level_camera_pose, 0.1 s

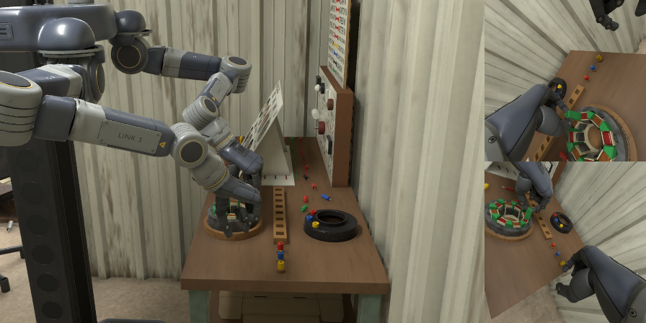R -15 465 903, 0 100 0, 85 0 53, 13, tips 15 27 124, 15 67 126, 6 43 74, -10 40 66, -21 39 60. L 10 485 1127, 9 99 14, -91 3 42, 3, tips 15 -34 124, 16 -60 125, 7 -45 62, -10 -43 56, -22 -41 51. Base. Camera 583, 0 33 94, 100 1 0
R496616476500600500585500553013t500500500i500500500m500500500r500500500l500500500 L502621532509599514409503542003t500500500i500500500m500500500r500500500l500500500 B500500500

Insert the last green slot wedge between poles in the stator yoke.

Rm500499499 L502622532509599514409503542000t501492498i501507498m500500501l501501501
